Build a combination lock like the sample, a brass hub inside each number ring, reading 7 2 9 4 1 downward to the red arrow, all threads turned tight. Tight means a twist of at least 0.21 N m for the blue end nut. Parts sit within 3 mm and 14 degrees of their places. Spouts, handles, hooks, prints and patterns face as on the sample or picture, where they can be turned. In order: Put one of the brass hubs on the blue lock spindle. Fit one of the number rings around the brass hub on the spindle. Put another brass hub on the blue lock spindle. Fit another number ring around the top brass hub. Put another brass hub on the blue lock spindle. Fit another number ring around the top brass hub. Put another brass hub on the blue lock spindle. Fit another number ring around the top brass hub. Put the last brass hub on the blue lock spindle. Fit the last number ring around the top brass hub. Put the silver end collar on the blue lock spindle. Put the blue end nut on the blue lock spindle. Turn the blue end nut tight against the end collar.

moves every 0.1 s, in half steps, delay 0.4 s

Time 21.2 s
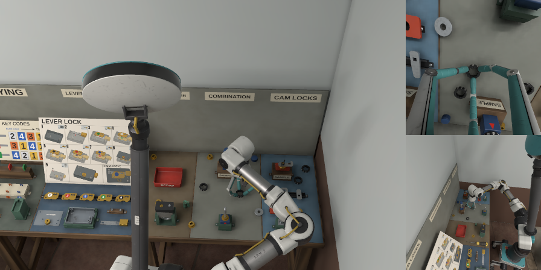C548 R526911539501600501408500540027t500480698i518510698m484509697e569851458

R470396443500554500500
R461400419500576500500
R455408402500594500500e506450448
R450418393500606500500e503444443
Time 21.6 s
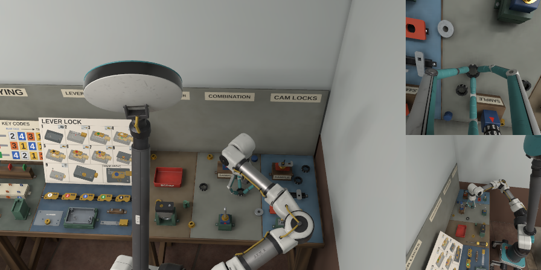C548 R525902538500600500412500547024t500481698i516509698m484509698e567847458

R449424387498612501500
R447436386498614501500
R449446391498616501500
R457462407497616499500e498462450
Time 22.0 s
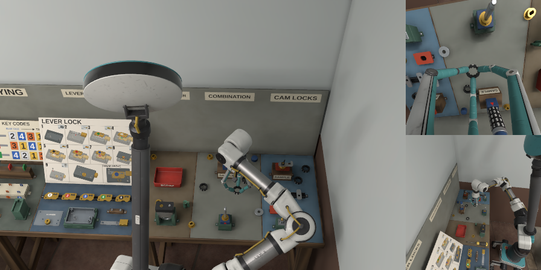C548 R519887525501600501441500581024t500481698i516509698m484509698e568839450

R465482428495616498500e495466462
R476520456489616496500e493476481
R486554480486614494500e499502507
R491578495485604492500e502522528
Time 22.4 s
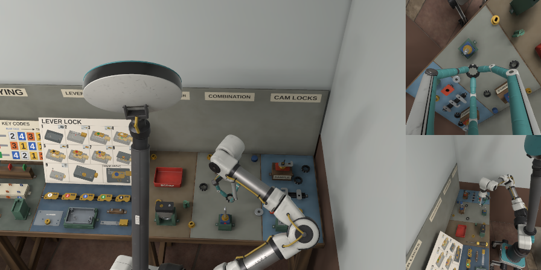C548 R511878508501600501499499600024t500481698i516509698m484508698e568831441

R495588503484590490500e504526531
R496574502488568490500
R496554502491548491500
hold
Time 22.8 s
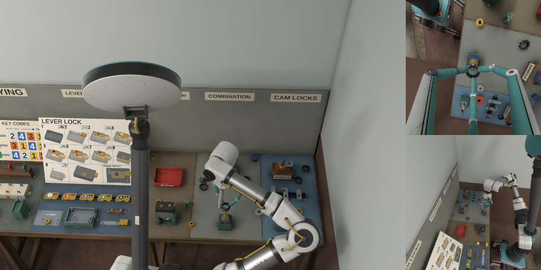C548 R509882502502600495550504586024t500481698i516509698m484508698e567829440

R497514499
hold
hold
hold
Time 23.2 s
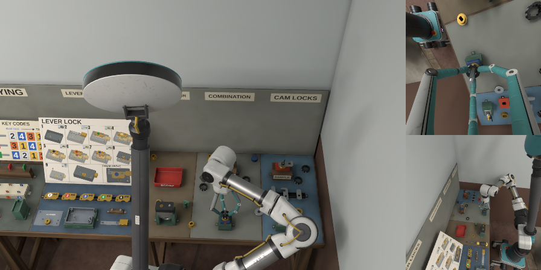C548 R508894502503599486579506561024t500481698i516509698m484508698e567831444

R497498499
R499492498500500500500t500501500i500500501m502500500
R498490496507500501500t500494501i506504502m495504501
R498490492515500504500t500489501i511506502m490506501
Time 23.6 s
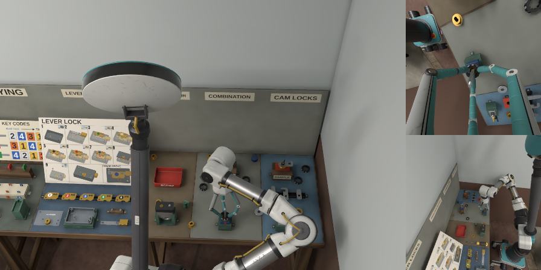C548 R508894502504599486581505559024t500480698i515509697m483508698e567831444

R498492487521500506500t500490501i510506501m490506501
R498494487523500507500
R500496491518500505500e525532468
hold
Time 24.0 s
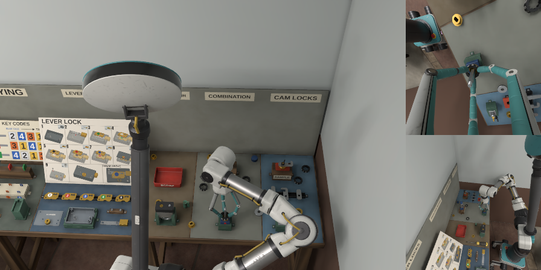C548 R508894502503599489581504559037t500474699i521512699m479512699e567831443

hold
hold
R496498497
hold
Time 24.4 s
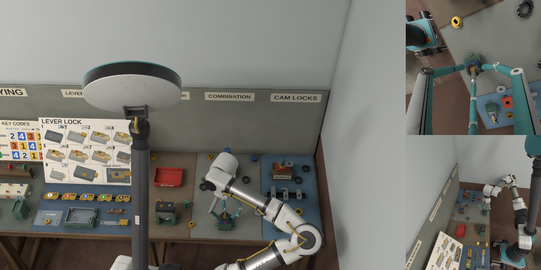C548 R508893501500600499581500559048t500469699i526515699m474515699e571835437

hold
hold
R496500497503500496500
R495502498505500493500t500505499i495497499m506497499
R493508495510500488500t500501500i499500500m501500500
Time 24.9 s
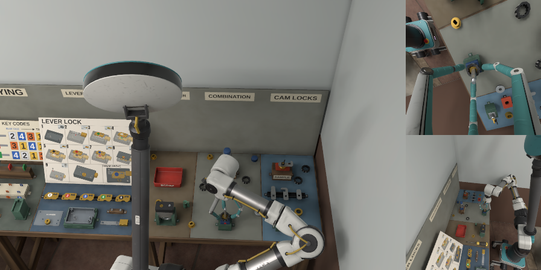C548 R508893501500600500581500559048t500469699i526515699m473515699e571835437

R491510495514500484500t500504499i496498499m505497499
R492514493517500481500t500498501i502501501m498501501
R490514494519500480500e501504506
R490512494515498481500e504510509
R493510495513498485500e503514512
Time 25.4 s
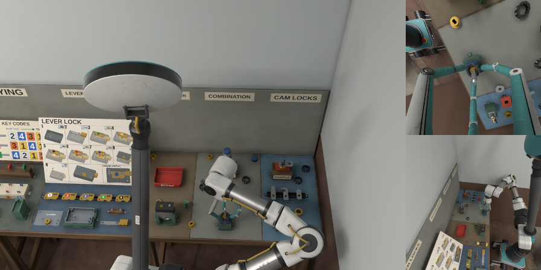C548 R508895501505600504581494559042t500472699i524514699m477514699e571834437

Re504514509
R496502497505500496500
hold
hold
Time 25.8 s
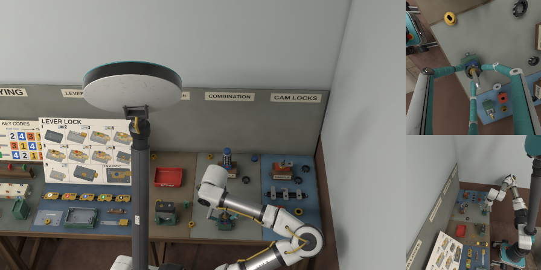C548 R508897501515598513579480558046t500470700i525515699m475514700e570834439

hold
hold
Rt500504500i498499500m503498500
R497498499500502500500t500509500i493496500m508496500
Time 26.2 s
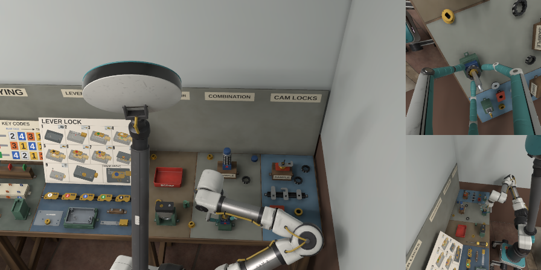C548 R508897501517597515578478558046t500470700i525515699m475514700e571835439

Rt500503500i498499500m502499500
Rt500506498i493496498m507496498
Rt500506498i492495498m508495497
hold
hold
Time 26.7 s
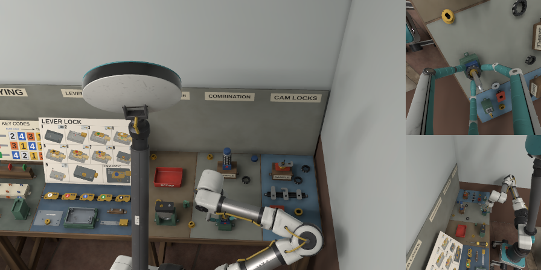C548 R508897501517597515579478558035t500477700i521512700m479512700e570835439

R499496498
R500492500495496507500
R504488503485494514500
R506486508471496523500
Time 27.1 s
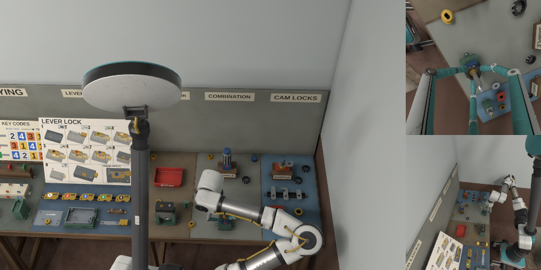C548 R508897501517598514579478557033t500477699i520512699m480511699e570835439

R506486513460498528500
R505488515456500524500t500504499i494497498m506497499
R503492514457502516500
R498494510469502509500i494496498
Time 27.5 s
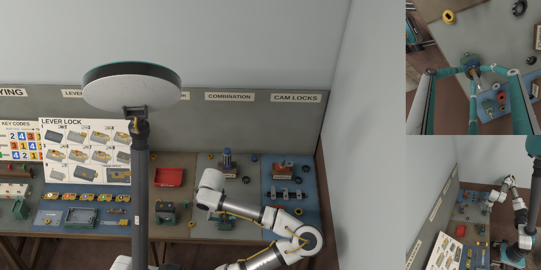C548 R508896501511599508579486560033t500477699i520512699m480511699e571836439

hold
hold
hold
hold
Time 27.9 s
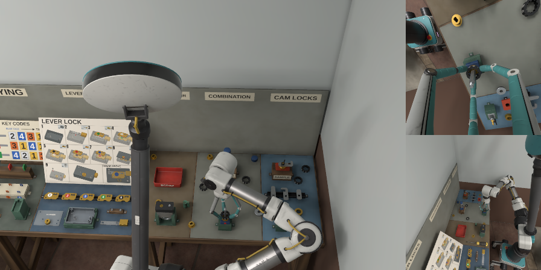C548 R508895502499599486579509560033t500477699i520512699m480511699e569837445

hold
R498500501500498500500
R498502501
R499504503499498503500
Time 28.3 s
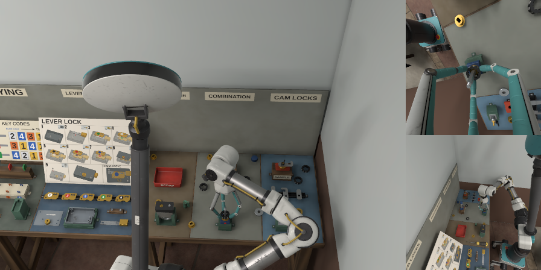C548 R508895502499598483580511560033t500477699i520512699m480511699e569837447

R499504503499498503500
R498504501
R497504499
R498504496
R499502494
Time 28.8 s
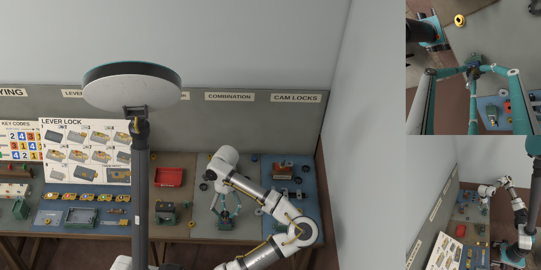C548 R508896503499598482579512560033t500477699i520512699m480511699e569837447

R499500494
R500500491
R500500491i493496498m507497498
R500500491503500501500t500505499i492495498m508496498
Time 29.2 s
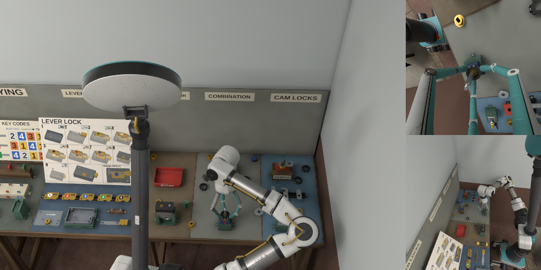C548 R508897503498598482578513561033t500477699i520512699m480511699e569838447

R498500492510500502500t500504499i493496498m507496498
R499500494515500504500m505497498
R499502494520500504500i493496498
R498504496521500506500
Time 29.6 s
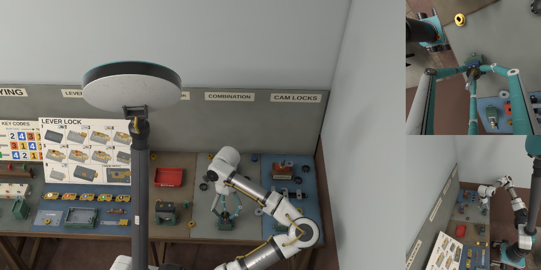C548 R509897502498598482578513561033t500478699i521512699m481512699e570838446

R498508496t500503500
R498508496510500502500
hold
R497502499
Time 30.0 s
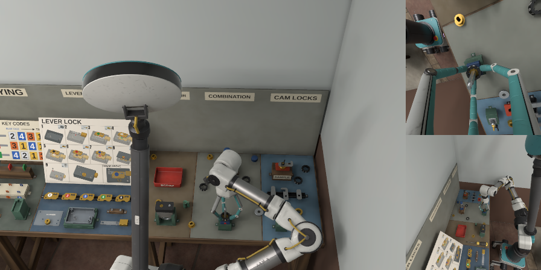C548 R509898501496600491578509562033t500477699i521512699m481512699e572840441

hold
hold
hold
R497498499500498500500i495498499m504498499
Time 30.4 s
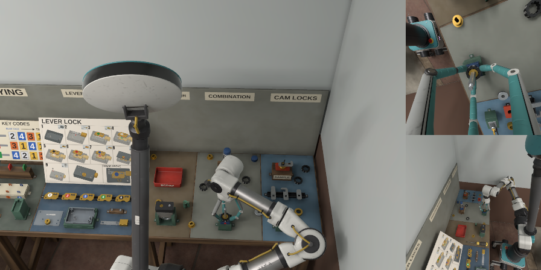C548 R509899501495600495578507562033t500477700i520511699m481511699e574842439

R497498499500496500500t500501500i498499500m501499500
R497496499t500499500i501500500m499500500
R497494499t500498500i501500500m499501500e502500495
R497480499t500498500i502501500m499501500e499492494
R497462499t500498500i502501500m498502500
